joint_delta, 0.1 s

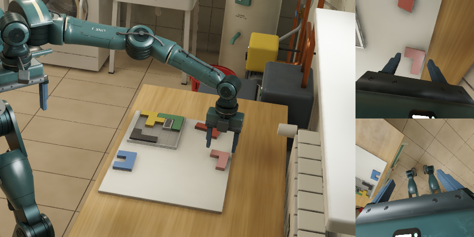R joints 115 12 -89 87 -66 97 -103, 416 13 338, 0 0 -100, 0 -100 0, 110. L joints 85 56 -118 29 118 -72 98, 475 638 56, 0 0 -100, 78 62 0, 70. Torso joints 358. Base. Camera 1586 -460 1083, -66 54 -52, 60 80 8

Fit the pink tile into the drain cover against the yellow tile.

R500500500499500500500500 L485495506488505505492500 B500500500
